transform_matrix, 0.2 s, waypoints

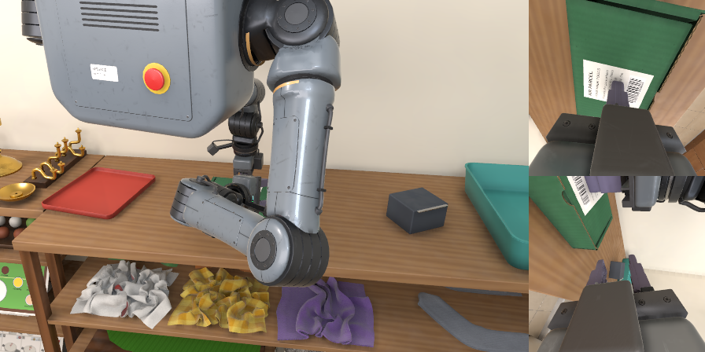R 265 -112 1019, 93 -21 -30, 32 5 95, 42. L 386 -9 952, 14 3 -99, -97 -17 -14, 0. Base. Camera -686 -445 1544, 85 30 -43, 34 -94 1
right matrix: 0.188 0.320 0.929 0.265 0.975 0.050 -0.214 -0.112 -0.115 0.946 -0.303 1.019; gripper: 0.042
left matrix: 0.177 -0.975 0.136 0.386 -0.984 -0.175 0.026 -0.009 -0.002 -0.139 -0.990 0.952; gripper: 0.000
base: 0.000 0.000 0.000

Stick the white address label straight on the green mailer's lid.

left matrix: 0.177 -0.974 0.138 0.378 -0.984 -0.175 0.028 -0.010 -0.003 -0.141 -0.990 0.958
